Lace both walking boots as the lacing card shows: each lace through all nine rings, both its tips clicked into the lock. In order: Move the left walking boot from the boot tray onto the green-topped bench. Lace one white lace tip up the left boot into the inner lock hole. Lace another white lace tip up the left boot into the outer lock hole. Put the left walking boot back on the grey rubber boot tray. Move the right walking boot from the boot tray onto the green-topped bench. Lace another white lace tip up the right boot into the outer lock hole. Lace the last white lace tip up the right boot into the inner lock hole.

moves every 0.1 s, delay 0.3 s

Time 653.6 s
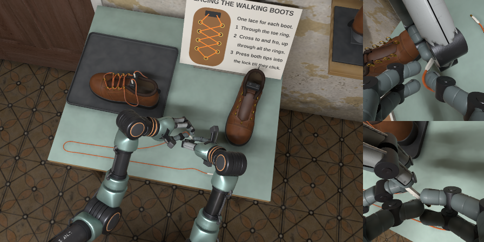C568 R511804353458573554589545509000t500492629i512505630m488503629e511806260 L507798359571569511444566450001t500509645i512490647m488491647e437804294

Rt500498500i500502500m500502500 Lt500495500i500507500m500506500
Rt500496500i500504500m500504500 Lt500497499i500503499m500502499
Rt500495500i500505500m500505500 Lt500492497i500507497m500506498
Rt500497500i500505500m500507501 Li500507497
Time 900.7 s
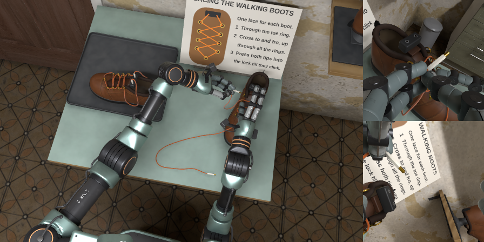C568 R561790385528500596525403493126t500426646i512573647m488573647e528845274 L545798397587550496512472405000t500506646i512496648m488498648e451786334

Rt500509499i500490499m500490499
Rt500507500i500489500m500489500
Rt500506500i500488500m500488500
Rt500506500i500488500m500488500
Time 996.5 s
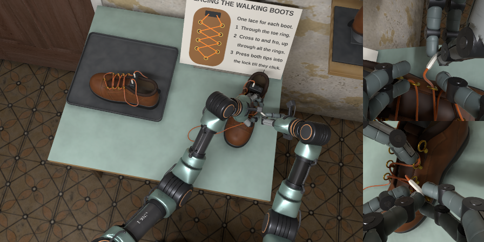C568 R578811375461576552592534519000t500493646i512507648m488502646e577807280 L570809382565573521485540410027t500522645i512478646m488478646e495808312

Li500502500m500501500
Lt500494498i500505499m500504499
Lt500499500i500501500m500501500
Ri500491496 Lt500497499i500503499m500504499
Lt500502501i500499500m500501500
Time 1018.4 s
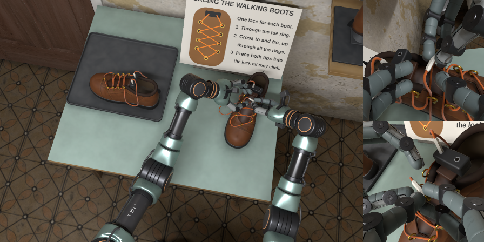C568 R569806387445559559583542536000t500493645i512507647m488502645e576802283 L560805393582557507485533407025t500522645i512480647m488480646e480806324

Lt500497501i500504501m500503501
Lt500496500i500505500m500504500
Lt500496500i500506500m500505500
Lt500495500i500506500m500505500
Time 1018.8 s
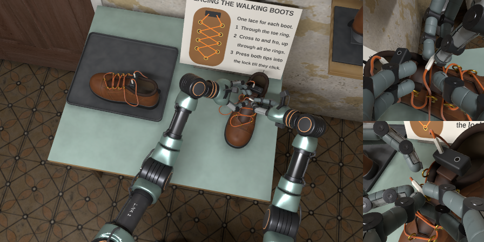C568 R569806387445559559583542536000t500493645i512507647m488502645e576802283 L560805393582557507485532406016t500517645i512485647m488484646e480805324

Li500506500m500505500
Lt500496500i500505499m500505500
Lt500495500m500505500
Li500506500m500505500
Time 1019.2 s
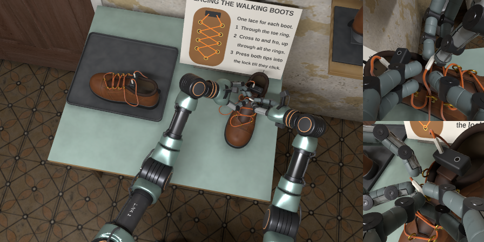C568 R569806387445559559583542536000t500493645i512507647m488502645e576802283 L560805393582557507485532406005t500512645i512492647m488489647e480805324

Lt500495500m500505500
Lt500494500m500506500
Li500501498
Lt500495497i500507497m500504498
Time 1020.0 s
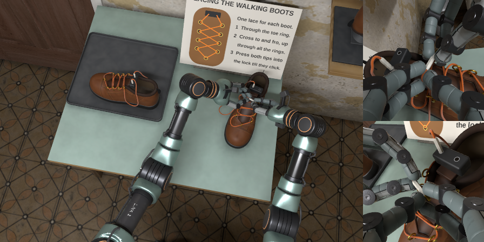C568 R569806387445559559583542536000t500493645i512507648m488502645e576802283 L560805393582557507485532406000t500508647i512495648m488496648e480805325

Rt500499500i500501500m500501500
Rt500498500i500502500m500502500
Rt500497500i500503500m500504500
Rt500496500i500504500m500505500
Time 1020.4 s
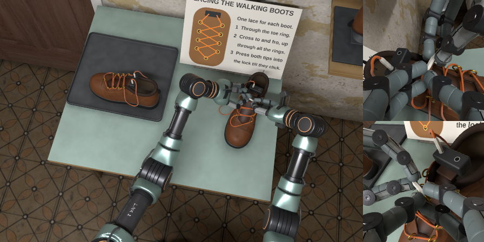C568 R569806387445559559583542536000t500493645i512508648m488502645e576802283 L560805393582557507485532406000t500507647i512496648m488497647e480805324

Rt500494500i500504500m500507501
Rt500497500i500502499m500506501 Lt500492496i500508496m500505497
Lt500494497i500506497m500504498
Rm500503500
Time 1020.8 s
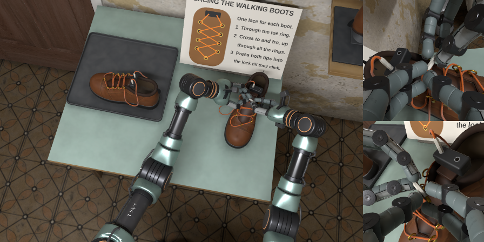C568 R569806387445559559583542536001t500490645i512511648m488506645e576802283 L560805393582557507485532406000t500507647i512496648m488497647e480805324

Rm500502500
R502498497
R505498495 L499499498500499500500
R510499494502499499500 L499497498499495502500
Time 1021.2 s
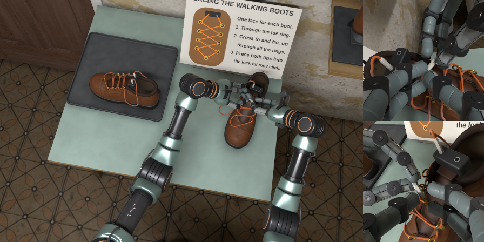C568 R569806387445559559583542536008t500487645i512513647m488511646e576802283 L560805393582557507485532406000t500507646i512496648m488497647e480805324

R514501494505496499500i500499500 L500497497498491506500
R519507497511492498500m500499500 L500495496497485511500
R523513501516489496500 L500494496496480514500
R524517504520488495500 L500492495495477516500t500493497i500507497
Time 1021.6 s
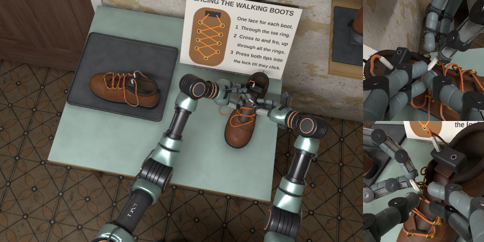C568 R572806385445558559583540538009t500487645i512513647m488513646e579803281 L560805393581558510489531406000t500508646i512496648m488497647e481806323

R522515505520489496500 L500492496495476517500t500492497m500505498
R517512503516492497500 L500493497496476516500t500493497m500504498
R510505501510496498500 L501498498497479514500t500492497m500505498
R503502499 L503504500499485511500t500493497m500504498
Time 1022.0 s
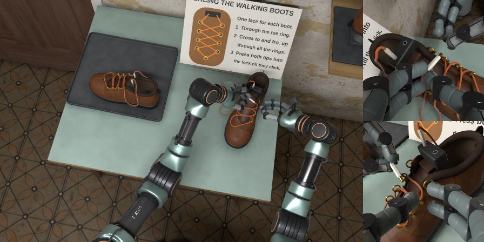C568 R580810386439550562579527555008t500487645i512512647m488512646e584803279 L560804392565572524507526404000t500508646i512496648m488497647e488804320

L504507502501490507500i500506497
R499499499 L504509503502495504500
L504507502
L502503501
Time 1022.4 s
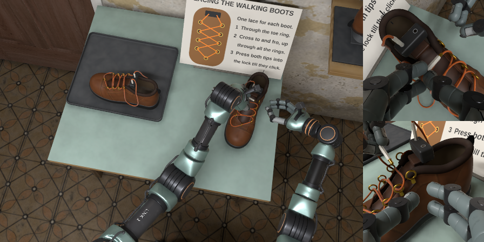C568 R585814387436542564575515565008t500487645i512512647m488512646e587802278 L560804393539584538530527409000t500507646i512496648m488497647e498796315

L500501499501500500500
hold
hold
hold
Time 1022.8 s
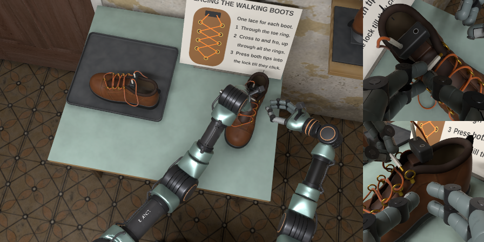C568 R585814387436542565575515564008t500487645i512512647m488512646e587801278 L562807394536584540533529410000t500507646i512496648m488497647e498796315

hold
hold
R498499498
R497499499
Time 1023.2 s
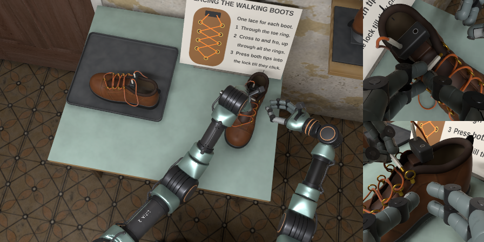C568 R585814387436542564575515564008t500487645i512512647m488512646e587801278 L562807394536584541533530410000t500507646i512496648m488497647e498797314

hold
hold
R499498498
hold
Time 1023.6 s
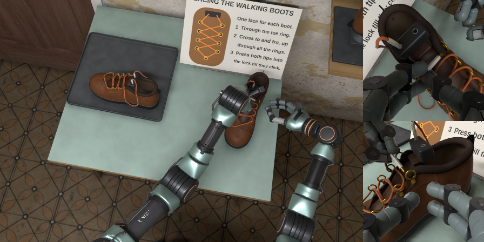C568 R584814387436542564575515564008t500487645i512512647m488512646e587802278 L562807393536584541533530410000t500507646i512496648m488497647e498797314

R498499499500499499500 L499499499499499499500
R495499500500499498500 L499499499498497497500
R493499501500499498500 L499499499496495496500
R492499501500499498500 L499500498494493495500
R494499500500499498500 L500500498493492494500
L501500498493492494500
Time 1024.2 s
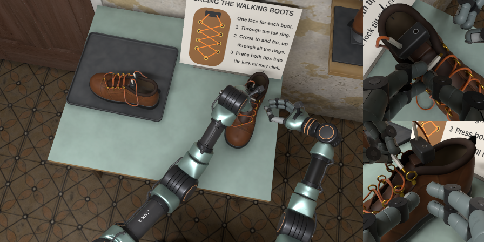C568 R583814388436543564574514565008t500487645i512512647m488512646e586801279 L562807393537584540537526411000t500507646i512496648m488497647e498797315

L503501498494493495500
L505503498497496497500
L508503498
R499499499 L509503498
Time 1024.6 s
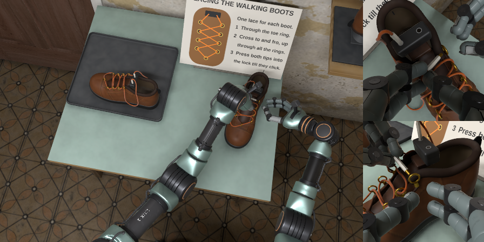C568 R582814388436545563574513566008t500487645i512512647m488512646e586800279 L563808393538585535547515413000t500507646i512496648m488497647e497795316

R497499500 L509503498
R494500502 L508504498
R492501503 L507503498
R492501503 L506502498
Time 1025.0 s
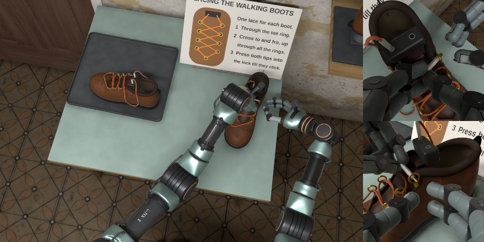C568 R582814388436544563574513566008t500487645i512512647m488512646e586800280 L567810392539585535549513414000t500507646i512496648m488497647e499794316

R493500502
L501500499
L500499499
R499499498
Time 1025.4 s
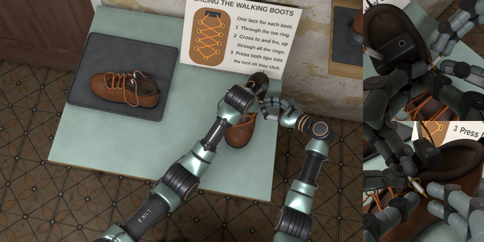C568 R579815390436544563574513566008t500487645i512512647m488512646e585799281 L569811392539585535549513414000t500507646i512496648m488497647e499793315

Li500507497m500505498
Lt500492497i500508497
Lm500506498
Lt500491496i500509496m500507497
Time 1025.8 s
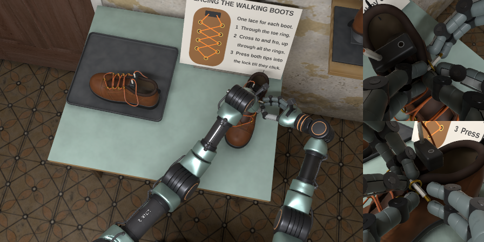C568 R579815390436545563574513566008t500487645i512512647m488512646e584799281 L569811392539585535549513414000t500507646i512496648m488497647e499792315

Lt500490496
Li500510496
Lt500490495
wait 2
R499499499
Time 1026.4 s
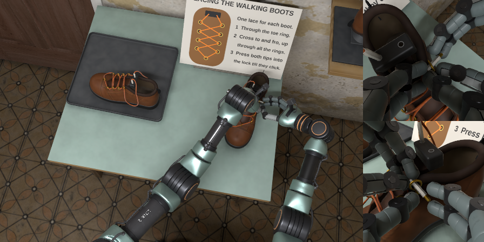C568 R579815390436545563574513566008t500487645i512512647m488512646e584799281 L569811392539585535549513414000t500507647i512496648m488497647e499792315

R499500499499501501500 Lm500507497
hold
R499499498499501500500
R499499498
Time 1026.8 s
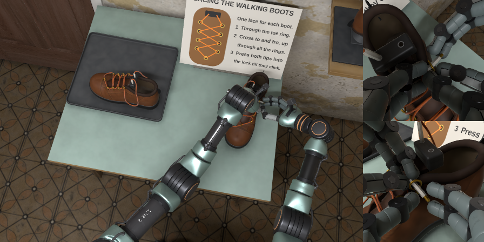C568 R579815391436545563574513566008t500487645i512512647m488512646e584798281 L569811392539585535549513414000t500507646i512497648m488497647e499792315

hold
hold
hold
Rt500501500i500498500
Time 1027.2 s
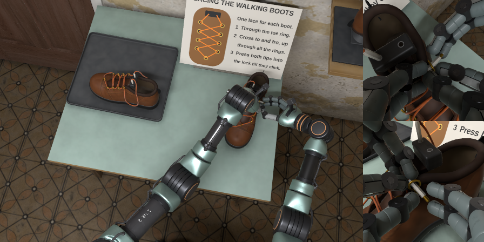C568 R579816391437545563575514565008t500487645i512512647m488512646e584799281 L569811392539585535549513414000t500507646i512497648m488497647e499792315

Rt500505500i500495500m500496500
Ri500495500
Rt500505500i500495500m500496500
Rt500499500i500499500m500496501
Rt500499500m500496501
Rt500503499i500497499m500500499
Rt500507498i500495498m500499498
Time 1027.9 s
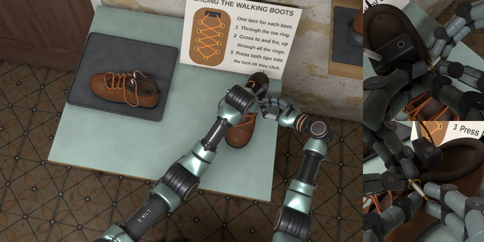C568 R579816391437545563575514565000t500491646i512508647m488508646e584799281 L569811392539585535549513414000t500507646i512497648m488497647e499792315

Rt500510496i500492497m500497497
Rt500508496
Lt500491496i500508496m500506497
Rt500507497m500499500 Lt500494497i500506497m500504498
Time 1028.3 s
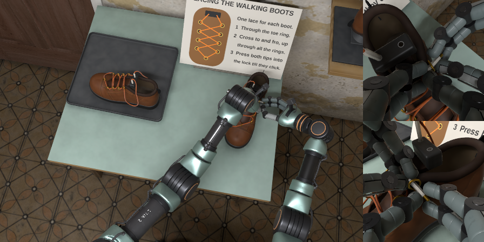C568 R579816391437545563575514565000t500491646i512508647m488505645e584799281 L569811392539585535549513414000t500507646i512497648m488497647e499792315

hold
Lt500494498
hold
hold
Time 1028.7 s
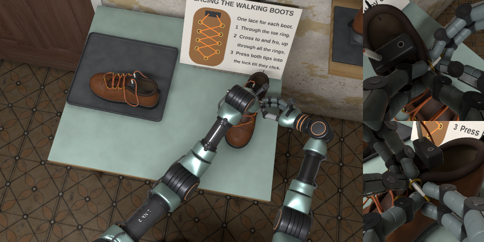C568 R579816390437545563575514565000t500492645i512507647m488504645e584799281 L569811392539585535549513414000t500507646i512497648m488497647e499792315

hold
R499499499 Lt500495498i500505498m500503499
Lt500499498i500500498m500498499
Lt500503499i500495499m500495500
Lt500504499i500494499m500494500
Lt500505500i500494499m500494500
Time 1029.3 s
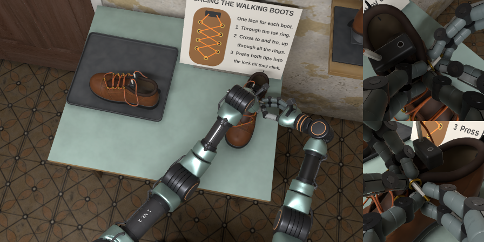C568 R579816391437545563575514565000t500492645i512507647m488504645e584799281 L570811392539585535549513414000t500507646i512496648m488496647e499792315

Li500495500
Lt500504501i500497500m500499500
Li500499501
R501500499t500505498 Lt500501500
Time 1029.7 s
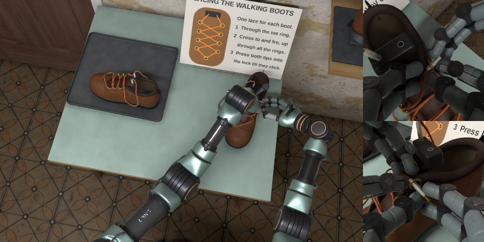C568 R579816391437545563575514565000t500492645i512507647m488504645e584799281 L569811392539585535549513414003t500510645i512490646m488490646e499792315

R503501498 Lt500499500
R507502498t500506498
R510502497
R510500498 Lt500499500
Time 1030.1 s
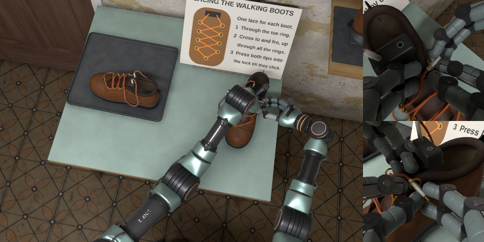C568 R580816391437545563575514565000t500492645i512507647m488504645e584798281 L570811392539585535549513414006t500513645i512490646m488490647e499792315

R508499498t500506497i500492497
R504498498m500499500
Rt500507497
R499499498i500491496
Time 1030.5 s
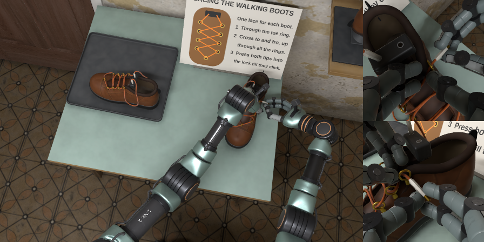C568 R584817390437545563575514565000t500493645i512508647m488504645e587794281 L570811392539585535549513414004t500511646i512490646m488490647e499792315

hold
hold
R500497498501500500500 L497497498
R502496498502500499500 L495494497
